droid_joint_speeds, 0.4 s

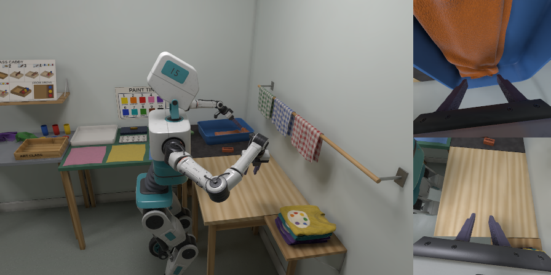R joints 80 64 -59 105 -71 93 140, 436 -239 226, 5 43 -90, 99 -11 0, 40. L joints 80 68 -90 52 106 -37 161, 640 643 105, 70 7 -71, -9 100 0, 87. Torso joints 314. Base. Camera -33 -1416 1024, 18 88 -44, 98 -18 2

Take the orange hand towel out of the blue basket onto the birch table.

[0.01, 0.00, 0.00, 0.00, 0.00, 0.01, 0.00, 0.69, 0.25, 0.15, -0.19, 0.19, 0.00, -0.30, -0.03, 0.23, -0.003, 0.000, 0.000, 0.000]
